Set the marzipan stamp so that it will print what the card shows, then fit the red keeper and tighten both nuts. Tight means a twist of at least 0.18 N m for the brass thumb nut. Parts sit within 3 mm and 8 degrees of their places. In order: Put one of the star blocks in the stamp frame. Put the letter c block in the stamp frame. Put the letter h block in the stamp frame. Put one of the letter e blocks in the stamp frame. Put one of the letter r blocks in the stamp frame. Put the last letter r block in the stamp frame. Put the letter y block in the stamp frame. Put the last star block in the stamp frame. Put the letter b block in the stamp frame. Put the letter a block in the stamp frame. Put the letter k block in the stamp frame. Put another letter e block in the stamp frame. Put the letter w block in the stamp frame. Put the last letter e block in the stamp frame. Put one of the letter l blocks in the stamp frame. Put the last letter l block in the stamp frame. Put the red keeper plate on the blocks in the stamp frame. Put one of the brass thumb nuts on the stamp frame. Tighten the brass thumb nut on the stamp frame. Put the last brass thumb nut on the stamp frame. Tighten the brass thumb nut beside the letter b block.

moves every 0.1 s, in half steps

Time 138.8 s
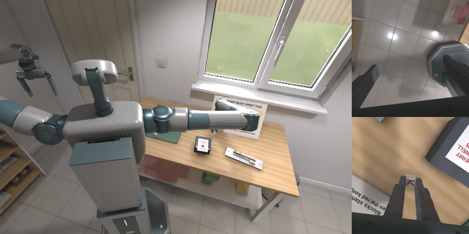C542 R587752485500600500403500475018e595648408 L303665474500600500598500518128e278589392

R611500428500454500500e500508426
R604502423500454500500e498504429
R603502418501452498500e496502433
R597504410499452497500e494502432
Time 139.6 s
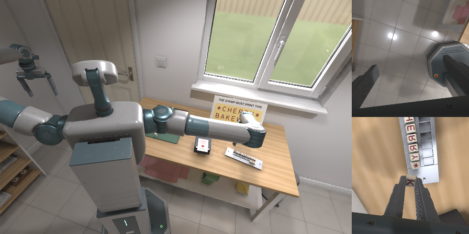C542 R621754456500600500432500427018e593650385 L303665474500600500598500518128e278589393

R582508396500456500500e490508450
R581516398501462498500e491510460
R577526402499474497500e491516469
R562534422499484497500e492520480
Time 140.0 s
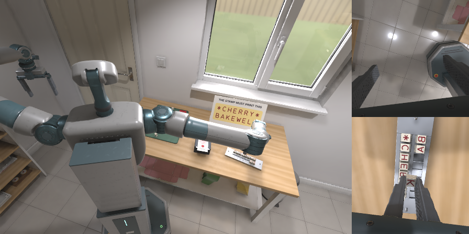C542 R635757439500600500450500413018e592652377 L303665474500600500598500518128e278589393

R539538450
R519532476
hold
R500506496
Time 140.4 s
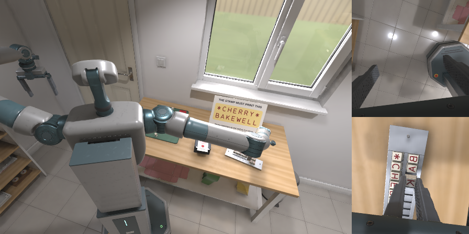C542 R641763433500600500453500412018e591655377 L303665474500600500598500518128e278589393

hold
hold
hold
hold
